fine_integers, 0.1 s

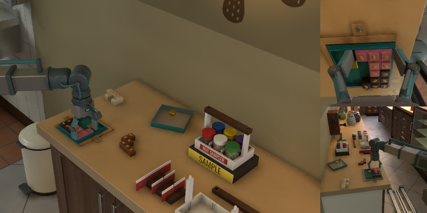R 525 462 29, 0 0 -100, -1 -100 0, 78. Base. Camera 1672 -304 1023, -59 60 -54, 70 71 2
52481,46228,2877,-31406,213,-13,7754,0,0,0

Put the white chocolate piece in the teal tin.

52106,46853,5247,-31405,281,-13,7752,3,0,0
